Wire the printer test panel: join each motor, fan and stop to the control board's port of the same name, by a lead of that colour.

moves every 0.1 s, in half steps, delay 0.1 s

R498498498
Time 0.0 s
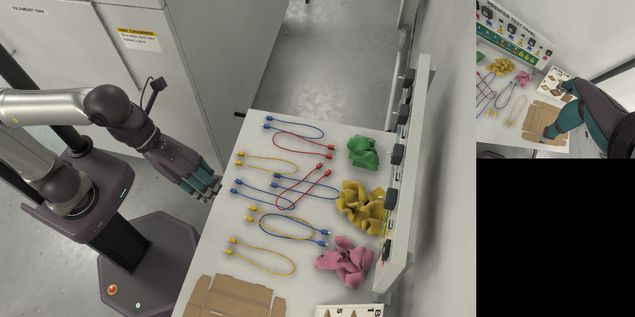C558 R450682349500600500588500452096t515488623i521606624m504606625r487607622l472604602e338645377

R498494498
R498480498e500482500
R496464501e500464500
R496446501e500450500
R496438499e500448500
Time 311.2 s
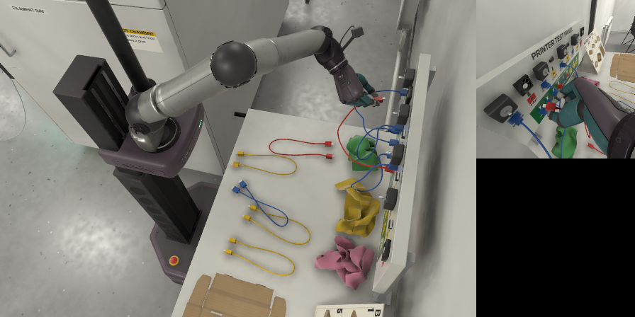C558 R568739431570570489484500401004t516533624i517561625m506545563r490543556l478541551e477666410

R541522488496540498500t503520493
R533514489498530498500t501513496i502486495
R520508491500518498500t500507498i500491497
R508502496500510500500
R500500496
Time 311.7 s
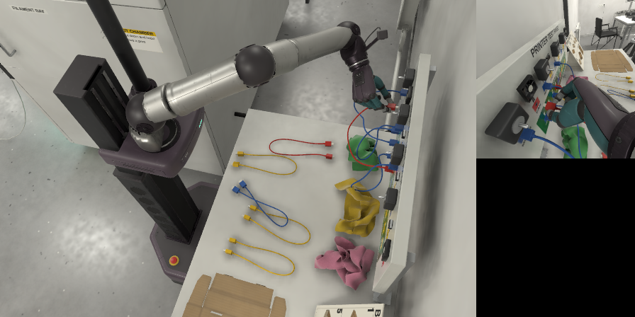C558 R575742429566570473463499407005t517532624i516561625m506545563r490543556l478541551e484678419

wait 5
R496496498
hold
hold
hold
hold
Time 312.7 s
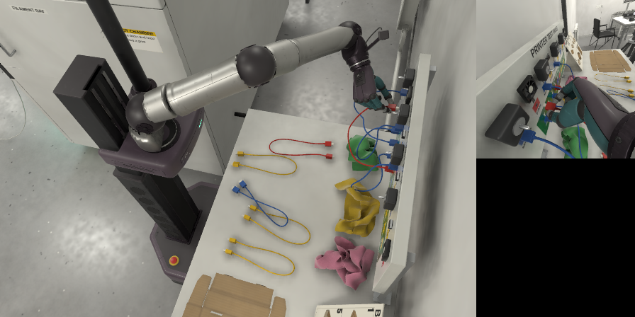C558 R575742429566570472463498407005t517532624i516561625m506545563r490543556l478541551e484678419

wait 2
R498498496502494506500
R500500496501490514500t499508498
R502498494503488520500
R502498494503488522500
R500498496501492516500
hold
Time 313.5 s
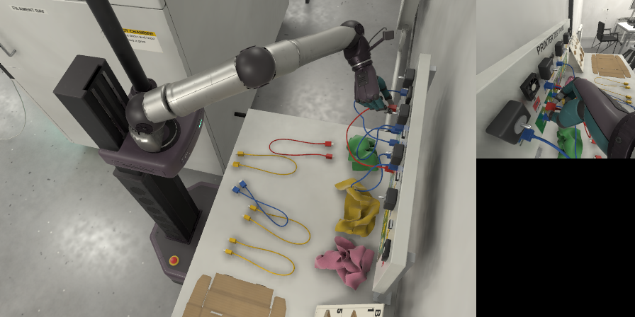C558 R576742428559578478470496405006t516532624i516561625m506545563r490543556l478541551e484678417

R496498498500498502500
hold
hold
hold
hold
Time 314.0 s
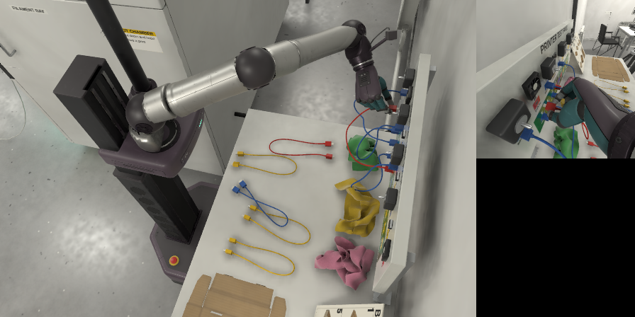C558 R576743428558579479471495404006t516532624i516561625m506545563r490543556l478541551e484678417

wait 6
R506500496502510496500
R514500495502516494500
R520500493502516494500t500507498i501492498
R518500493502510496500
R512496493506506496500i501493498
R508496492510502494500
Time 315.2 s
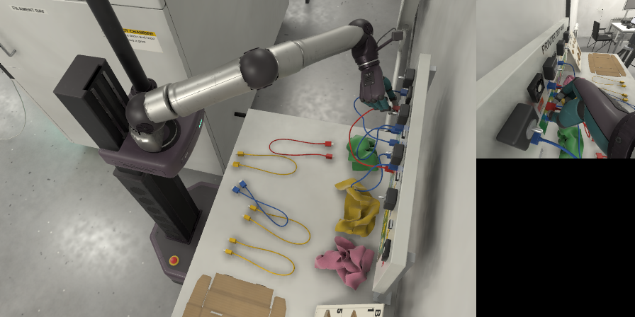C558 R579743427558577475463498407006t516532624i516561626m506545563r490543556l478541551e486683421

R504496494510500494500t499506498
Rr500500501
Rt501507498i501492497
Rt502509498i501490497
Rt502510497i502489496r500500499
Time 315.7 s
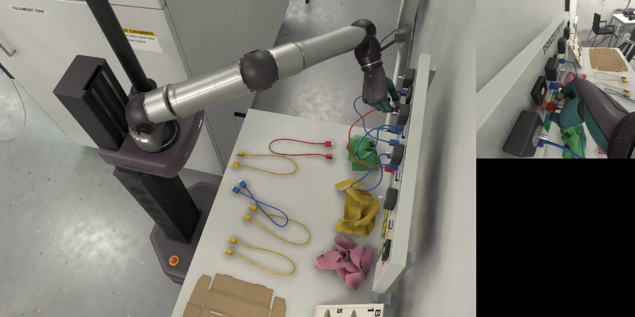C558 R581743427560577479463503407006t515532624i516561625m506545563r490543557l478541551e486682419

Rt502512497i502487496
Rt502513496i502486495
Rt502515496i502484495
hold
R498498498500502500500
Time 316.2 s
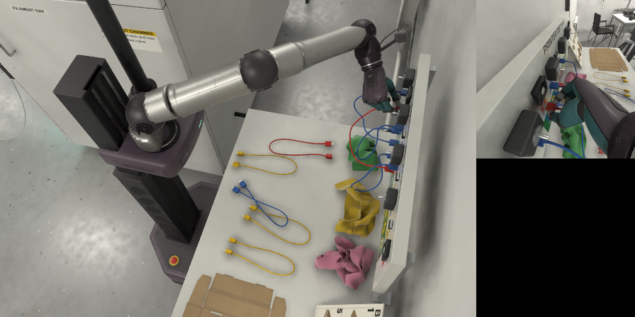C558 R581743427560577479463503407005t515533624i515561625m506545563r490543556l478541551e486682419

R502498498494504504500i503484494
R508500498488506505500
R508502498488506503500
R506500498
hold
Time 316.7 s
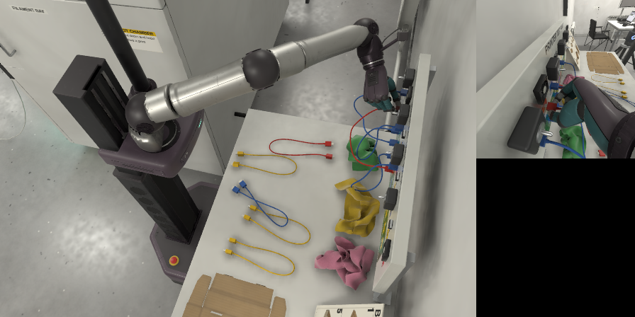C558 R581743427557577472460497409004t514534624i516562625m506545563r490543556l478541551e487686424

Rt504513496
hold
hold
R504498494502498498500
R504498494504500498500
R504498494504500498500
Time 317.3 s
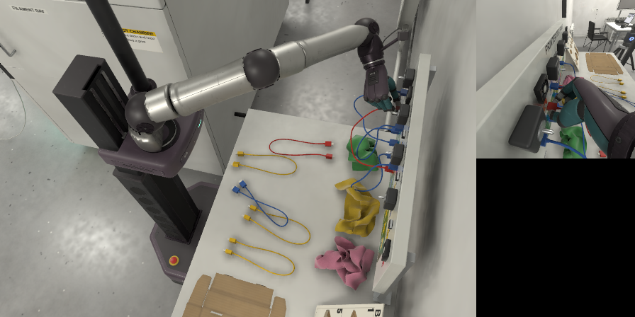C558 R581743427557577473460498409004t514534624i516562625m506545563r490543556l478541551e487686424

R504498494
hold
hold
Rt506512496
hold
hold
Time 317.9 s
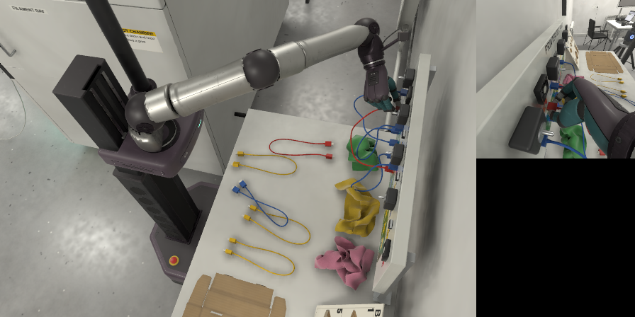C558 R581743427557577474459499409004t514534624i516562625m506545563r490543556l478541551e487686423

R506498494496500500500
R506500496492500502500
hold
hold
hold
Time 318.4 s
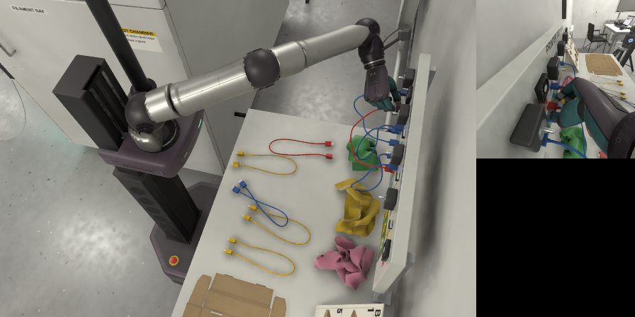C558 R581743427556577471459495409004t515534623i515562625m506545563r490543556l478541551e487688425

hold
hold
R506498492t506516494i504478491
R508498490t506518494i504477491
R510498490
R512498491
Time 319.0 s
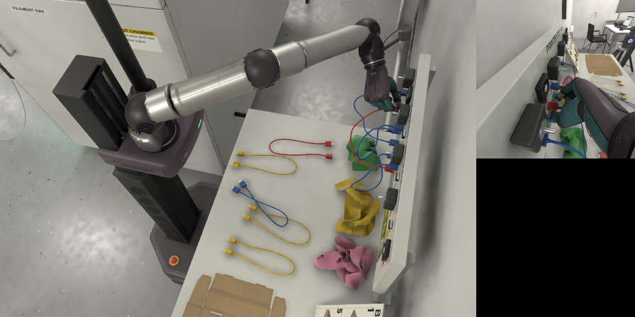C558 R582743427556577471459495409003t514535623i516562625m506545563r490543556l478541551e487688425

R512498491498502498500
R514498491
hold
R510498492
R498500496500498500500
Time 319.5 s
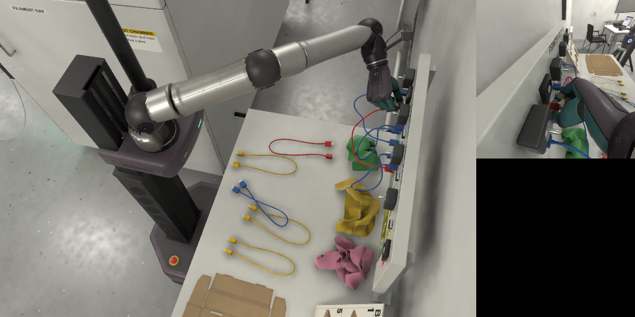C558 R583743426556577470458495409002t514535623i516559625m506545563r490543556l478541551e488690427

R490498496500494500500
Rt507518493
hold
hold
hold
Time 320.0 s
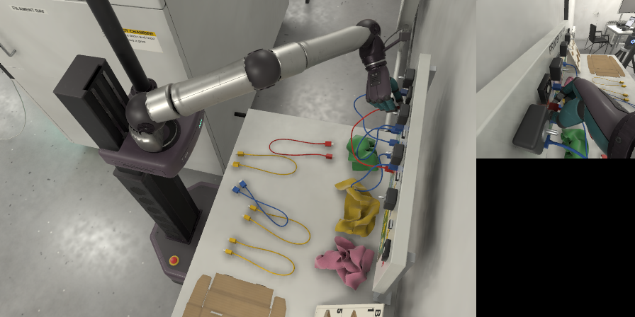C558 R583743426557577471461495408004t517533624i516559625m506545563r490543556l478541551e487687424

hold
R494498498t502511497i501490497
R490498500t500501500i500499500
Rt500498500i500502500
Rt500497500i500504500
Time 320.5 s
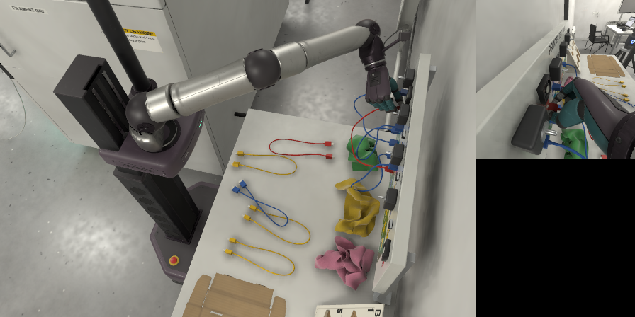C558 R582743426557577471461495408007t517530625i516561625m506545563r490543556l478541551e487686424

R488498501t499493500i500509500m500500502r500499502l500499501
R482498503t498492500i499509500m500497504r500497503l501497503
Rt498495500i499506500m500498508r500498506l500498505
Ri499502500m500499507r500499504
Rm500501506l500500502
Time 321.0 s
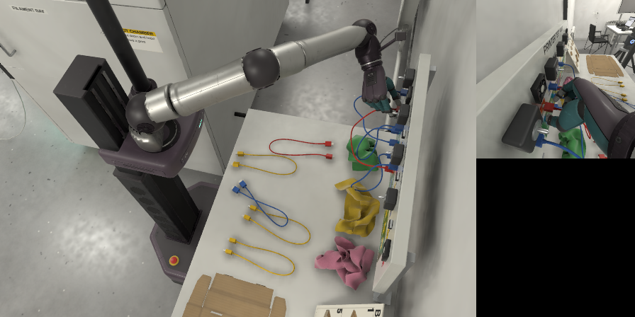C558 R580743427557577471461495408019t515523624i515570625m507542570r490540561l478539555e486685423

R496498498t500501500m500500502r500500502l501500502
Rm500501502
R496498498500498498500r500500502
R500498498502492490500r500500502l500500502
R502500496503484482500r500500502
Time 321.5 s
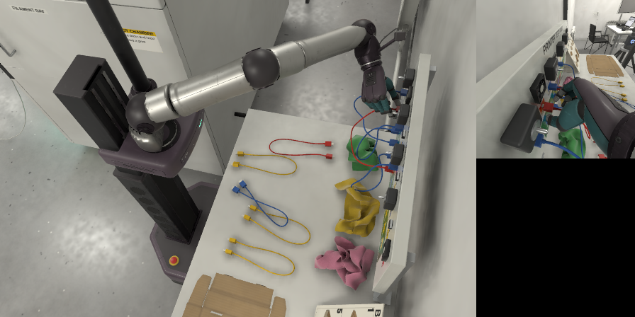C558 R580743427559576472462496408018t515523624i515571625m507543574r490540564l479539558e486684422

R500502496505482482500r500500502
R498500496503486486500l500500501
hold
hold
hold
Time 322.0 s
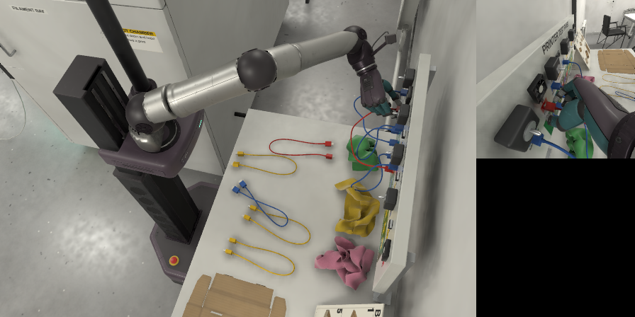C558 R581743426567571479470500405018t515523624i515571625m507544574r490540566l478539560e484679417

hold
Rt500505500i500495500
hold
Rt500505500i500495500
Rt500504500i500495500
Rt499504500i500495500
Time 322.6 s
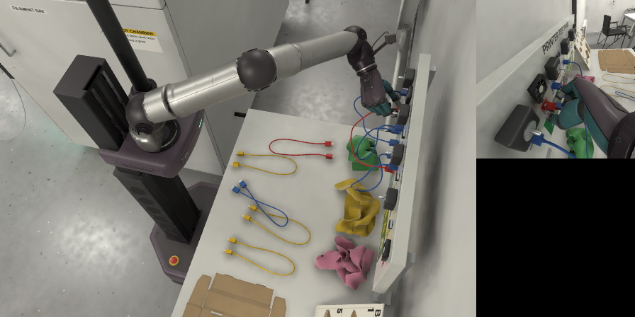C558 R581743426567571479470500405009t515530624i515564626m507544574r490540566l478539560e484679417

Rt499504500i500495500
Rt500504500i501495500
Rt501504499i501495499
Rt501513496i502487495m500500498r500500498l500501498
Rt502521492i503479491m500500497r500500497l501500497
Rt502523491i504477490m500500497l501501497
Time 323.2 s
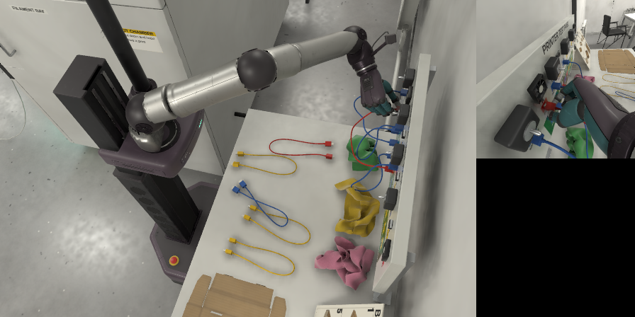C558 R581743426567571479470500405004t515533624i516560625m507544572r490540564l479539558e484679417

Rt502524491m500500497r500500497l501501497
Ri504477490m500500497r500500497
Rm500500497l500500498
Rt502522491m500500497r500500497l500500498
Ri495476489m500500497l500500498
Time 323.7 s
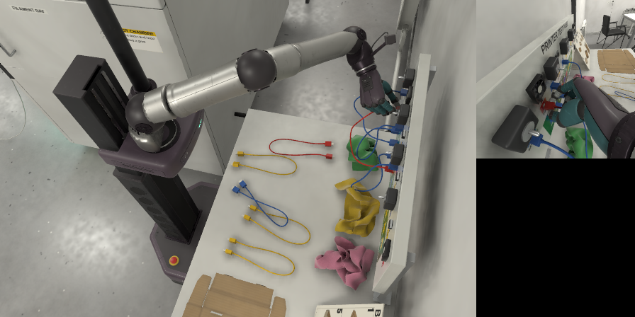C558 R580744426567571479470500405003t517534624i526560626m507544567r491540560l479540554e484679417

hold
Rt502522491m500500497r499501498l500501498
Rt505522491
hold
Rm500501499r500501499l500501499
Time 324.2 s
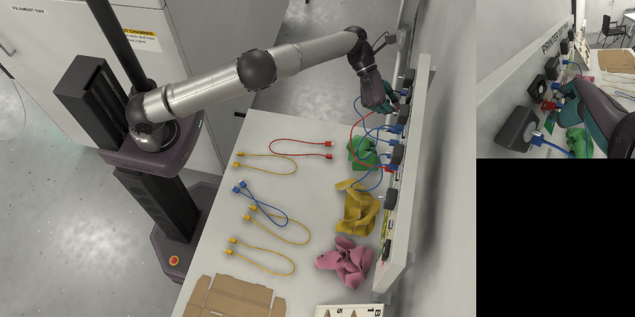C558 R581743426567571479470500405003t515534624i521561626m507544564r490541557l478541552e484679417

hold
hold
R504494500500506500500t506522491r500501499
R508492500500512500500
R510492500500518500500
R510492498500518498500
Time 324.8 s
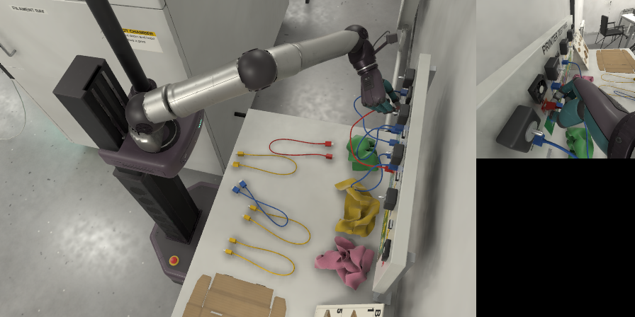C558 R581743427566571476466500406003t515534624i520561626m507545563r490542556l478542551e485682420

R512494497500514498500t508522492
R512494495500508498500
R512496493500500498500
R512498491500490498500t510522492i500475489
R510498490500484498500
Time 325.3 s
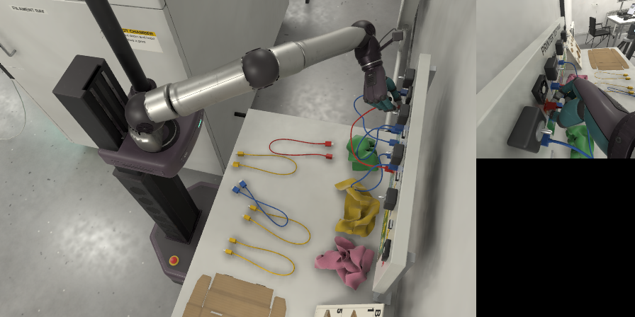C558 R582743427564571471459500409003t515535624i520561626m507545563r490542556l478542551e486685423

R508494492500482498500
R508494494500492498500t511522491i503477491
R508494496500502498500
R508496496500508498500
hold
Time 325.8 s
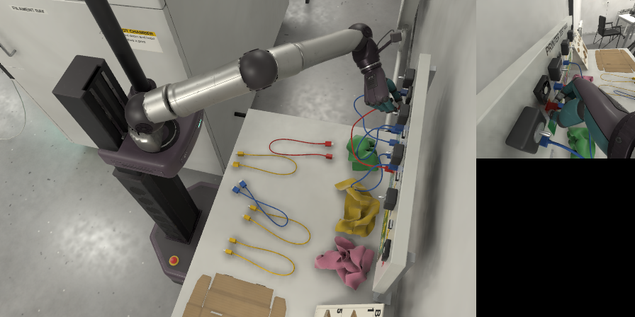C558 R583743426566571475465500406003t515535624i515562626m507545563r490542556l478542551e486684421

R500496496500500498500
R494498496500494498500
R494496496
R494496496
Rt507521492i504476490
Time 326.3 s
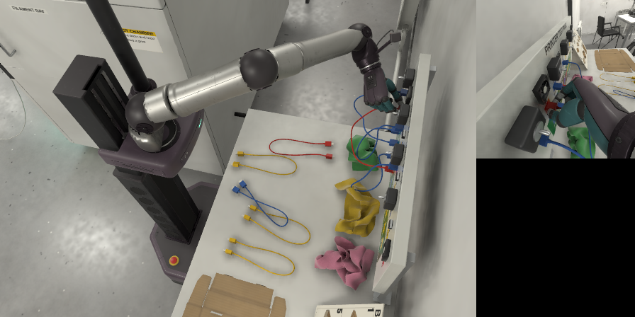C558 R582743426566571476466500406003t518535624i516562626m507545563r490542556l478542551e485682420

hold
hold
Rt503511497i502487496
Rt500501500i500501500
Rt500498500i499502500
Rt501497500i500504500
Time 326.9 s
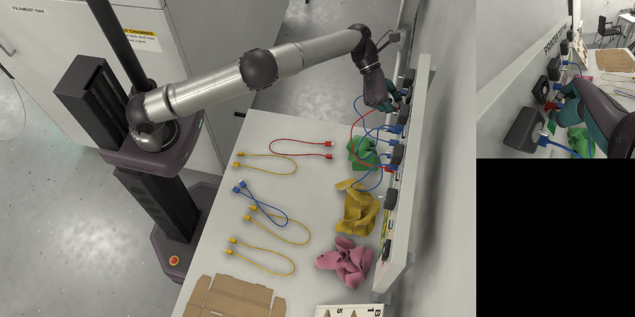C558 R582742426567570476466500406007t517532624i515563626m507545563r490542556l478542551e485681419

Rt501491500i500509500m500500502r500499502l500499501
Rt499491500i500508500m500500504r500497503l501497503
Rt498494500i500504500m500500506r500498506l500499504
Rt498498500m500500506r500499504l500499503
Rm499500506r500500503l500499505
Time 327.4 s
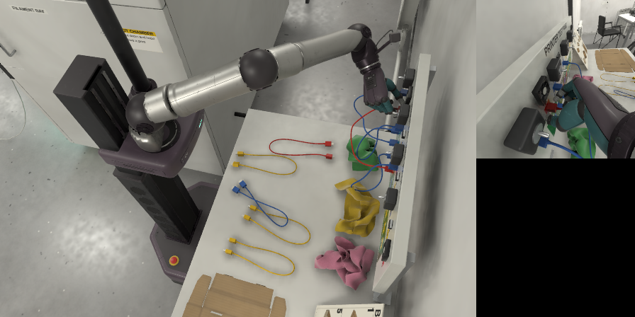C558 R582742426567570476466500406019t516523624i515571626m507545569r490540561l478540555e485681419

Rt499500500m499499505r500500502
Rm500500502r500500502l501500504
Rm500500501r500500502
R492490500m500500501r500500502
R482478503r500500502
R466466508500494502500
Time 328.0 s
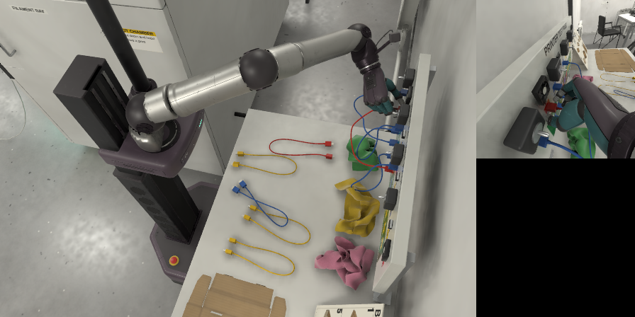C558 R582742426567571476466500406019t515523624i516571626m506544574r490540565l479539560e485680419

R451460512500486504500
R435460515498472506500
R419462516496454510500
R405466518495440514500
R395474513497434516500
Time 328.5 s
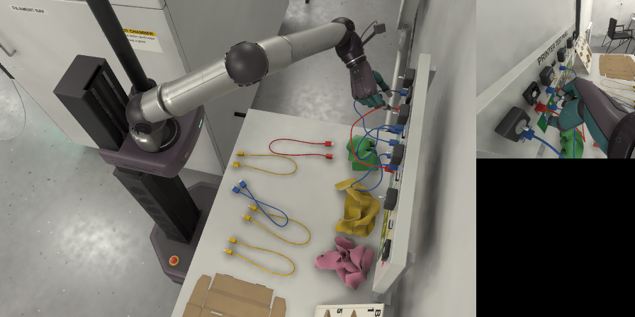C558 R570734430567573488485497401019t515523624i516571626m506544574r490540566l479539560e474663409

R391484509497432516500
R392498505499430516500
R392510499501430516500e395432427
R394520491503430516500e393444429
R395532483505430516500e395456433
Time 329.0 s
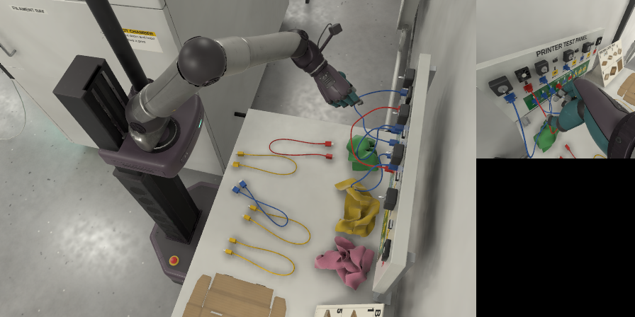C558 R545734433555581523541498409019t515523624i516571626m506544574r490540566l479539560e452645393

R395542479505430514500
R395554473507430514500
R397562467509430512500
R400570461511428513500e434524405
R400578458514428511500
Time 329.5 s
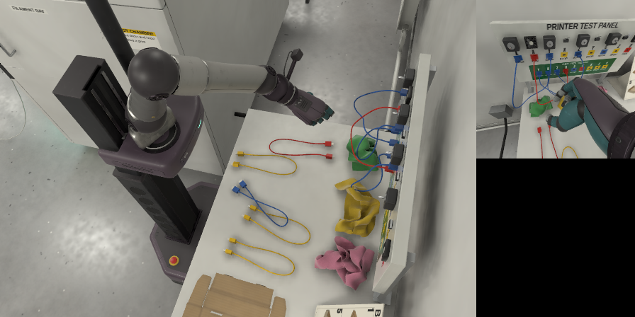C558 R522746428527583549581508442019t515523624i516571626m506544574r490540566l479539560e433641379

R400582454514430509500
R402588450516430507500
R402594448516430507500
R404598446516430505500
R404600444516430503500
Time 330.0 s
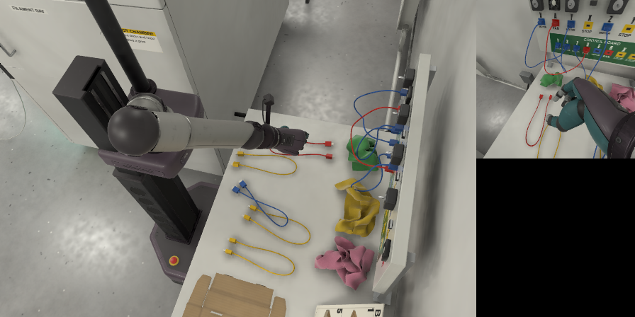C558 R502763419495578562598516487019t515523624i516571626m506544574r490540566l479539560e425658354

R407602442516430501500
R406602442516430499500e518590447
R408602442516430497500
R410600444514430495500
R414596448514430493500
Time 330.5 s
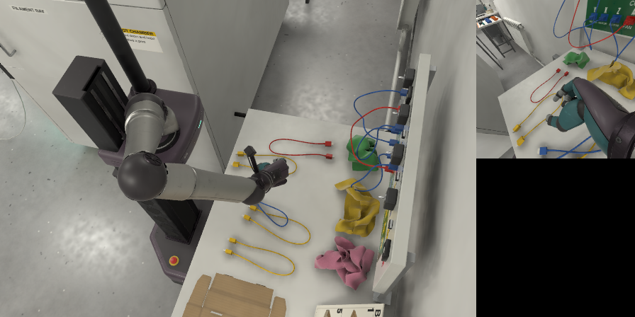C558 R481785407463571560591513540019t515523624i516571626m506544574r490540566l479539560e427678342

R424586457512434491500
R437572467511442488500
R453560478509452488500
R465550486506462490500
R476538493504474494500
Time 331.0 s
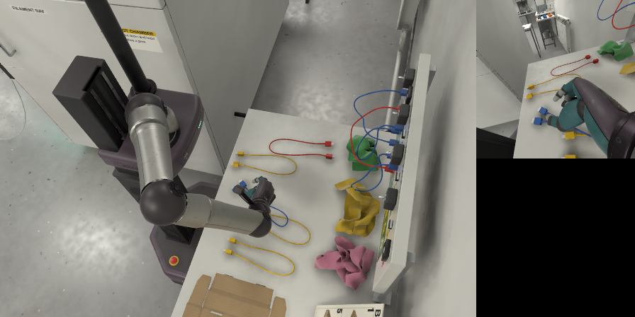C558 R465801398445570546565502576019t515523624i516571626m506544574r490540566l479539560e433694338

R486522499
R494510502500494498500
hold
hold
hold
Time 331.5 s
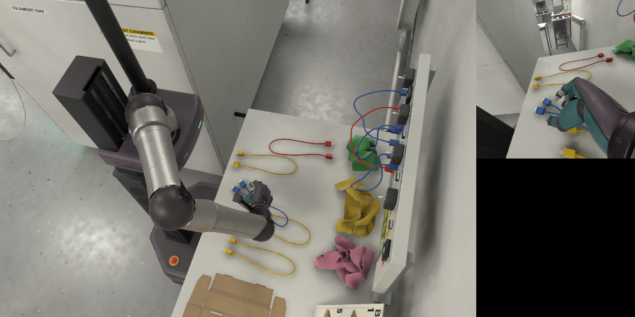C558 R463806397443570542558499581019t515523624i516571626m506544574r490540566l479539560e434697338

hold
hold
R500500502
R500500504
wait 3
R473506513
R451514524498498500500
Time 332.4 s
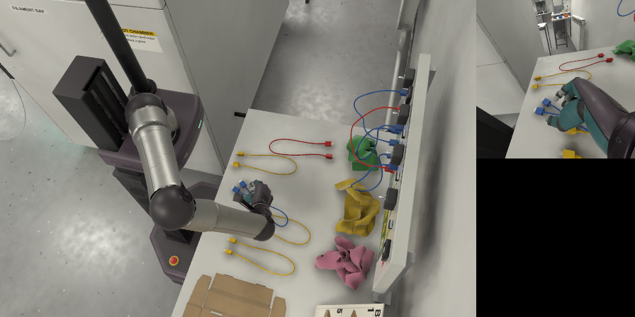C558 R462806398443571542559500581019t515523624i516571626m506544574r490540566l479539560e434697338

R441520529
R451520526
R469520515
R486518507
R496516502
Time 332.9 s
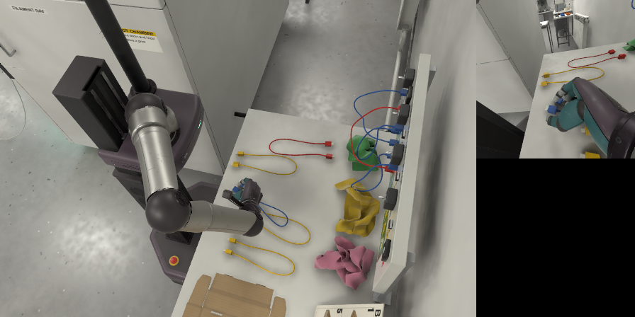C558 R453810402442571541558500582019t515523624i516571626m506544574r490540566l479539560e432700337

R498512500
R498512500
R496510500
R498510500
R498510500
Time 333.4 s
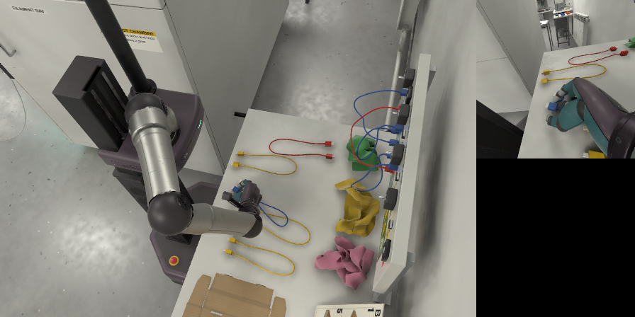C558 R453813402442571541558500582019t515523624i516571626m506544574r490540566l479539560e432702336

R502510506
R504510510
R506506510
R504504506i499500500
hold
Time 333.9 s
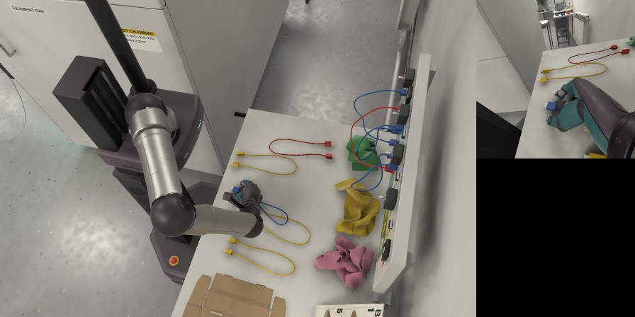C558 R454815404442571541558500582019t515523624i516570626m506544574r490540566l479539560e433704337

Ri499500499
hold
Rl500499500
Ri500501500
Rt500505500i500497501
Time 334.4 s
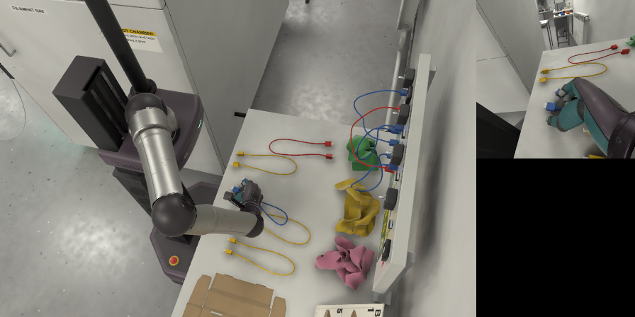C558 R454815404442571541558500582018t515523624i515570625m506544574r490540566l479539560e433704337

hold
Rt500505500i500496500l500501500
Rt499504500i500494500
Rt499504500i500494500
Rt499504500i500494500
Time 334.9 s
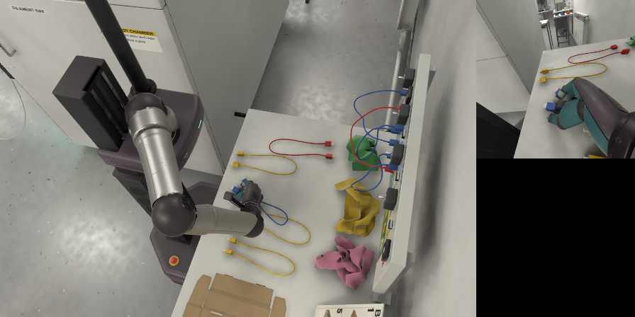C558 R454815404442571541558500582010t516529624i515565626m506544574r490540566l479539560e433704337

Rt500504500i501493500
Rt499501499i500497499
R498498502t500511497i502488496m500500499r500501499l500500499
R498486502t501520494i503480493m500500497r500500497l500500497
R498468502t501516496i503485495l501500497
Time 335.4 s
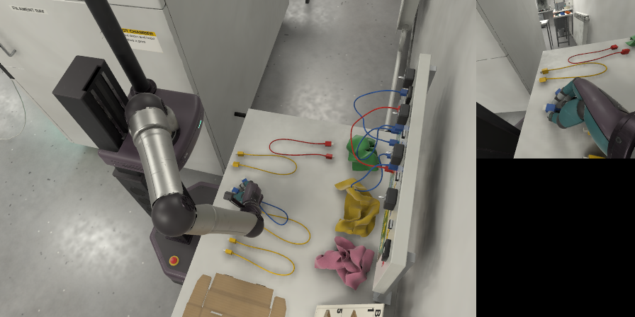C558 R454815404442571541558500582005t515531624i516560625m506544574r490540565l479539559e433704337

R498440502t501513496i502488496m500500497r500500497
R498424502m500500497r500500497l501501498
R498438502m500500497r500500497l500500498
Rm500500497r500500497l500500498
Rt501513497m500500497r500500497l500500498
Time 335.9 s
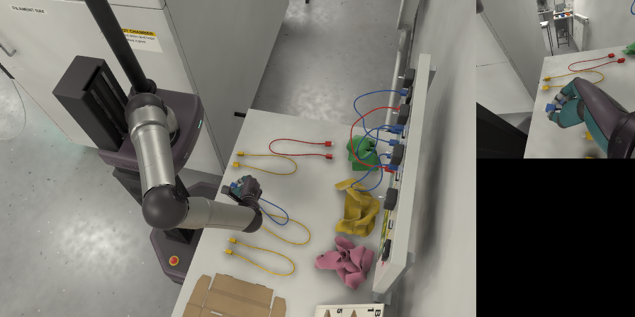C558 R454803404443571541558500582005t515532624i516560626m506544569r490540560l479540555e430693338

hold
Rm500500497r500501498l500501498
R500494500500502502500
R502464498502512506500t501513496m500500497l500501498
R508430496503524512500m500501498r499501499
